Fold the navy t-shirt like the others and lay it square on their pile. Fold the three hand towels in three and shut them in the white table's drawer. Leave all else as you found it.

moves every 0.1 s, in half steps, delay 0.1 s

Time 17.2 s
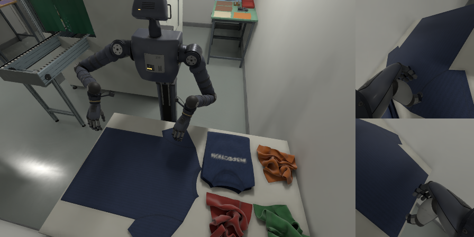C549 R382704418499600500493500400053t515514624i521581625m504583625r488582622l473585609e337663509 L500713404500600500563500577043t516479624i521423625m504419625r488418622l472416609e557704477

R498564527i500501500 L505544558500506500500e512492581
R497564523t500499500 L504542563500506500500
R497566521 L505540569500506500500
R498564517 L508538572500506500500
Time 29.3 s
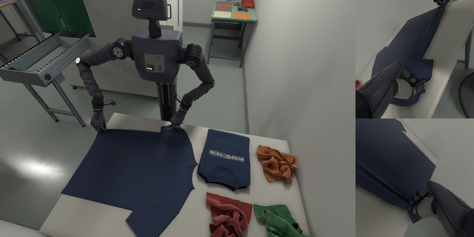C549 R373730429500600500492500400001t516537625i522552626m503553626r488547622l473549610e337660521 L495731432500600500570500572000t515463625i521450626m504453625r488453622l472451609e559699510

hold
hold
hold
R500502500 L500502502
hold
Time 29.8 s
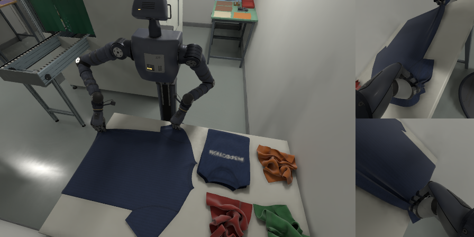C549 R373731429500600500492500400001t516537625i522552626m503553626r488547622l473549610e337660521 L495731432500600500570500572000t515463625i521450626m504453625r488453622l472451609e559699510

hold
hold
R497500507 L497500505
R494500512 L494500512
R491500514 L491498516
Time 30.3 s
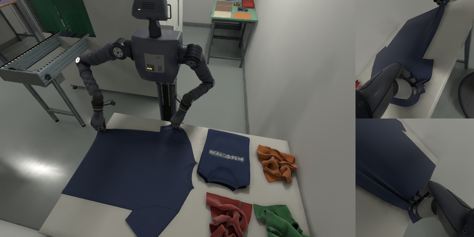C549 R373731430500600500492500400001t516537625i522552626m503553626r488547622l473549610e337659521 L494731432500600500570500571000t515463625i521450626m504453625r488453622l472451609e559699510

R491500516 L491498516
R491500514 L493500514
R493500514 L492500512
R496500509 L495500507
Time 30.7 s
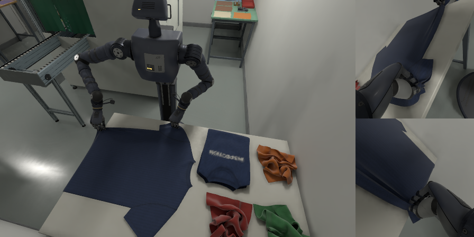C549 R371731433500600500492500400001t516537625i522552626m503553626r488547622l473549610e336655523 L493731436500600500570500572000t515463625i521450626m504453625r488453622l472451609e558698513

hold
hold
hold
hold
